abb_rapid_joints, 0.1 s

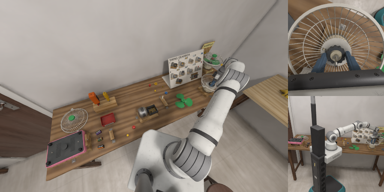R joints 20 69 44 0 68 -88, 756 -260 124, 0 0 -100, -92 38 0, 49. Torso joints 575. Base. Head 17 56. Camera -7 171 795, 54 17 -82, 30 -96 0
MoveAbsJ [20.4,68.9,43.7,-0.2,67.5,-87.8], vmax, fine, tool0;
g_MoveTo 49.3;
Set_torso [575.5];
Set_base [0.0,0.0,0.0];
Set_head [17.2,55.6];

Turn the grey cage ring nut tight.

MoveAbsJ [20.5,68.2,45.2,0.1,66.3,-58.9], vmax, fine, tool0;
g_MoveTo 39.8;
Set_base [0.1,0.0,0.0];
